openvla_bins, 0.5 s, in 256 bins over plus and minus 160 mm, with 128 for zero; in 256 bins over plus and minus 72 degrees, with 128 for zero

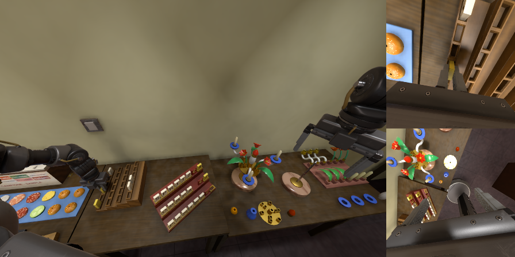R 372 87 375, 0 78 62, 65 48 -59, 110. L -506 337 723, 0 79 62, 99 -9 11, 11. Camera 768, 0 -78 -62

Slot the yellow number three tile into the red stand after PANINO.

128 128 128 128 128 128 255 128 117 119 128 128 128 0
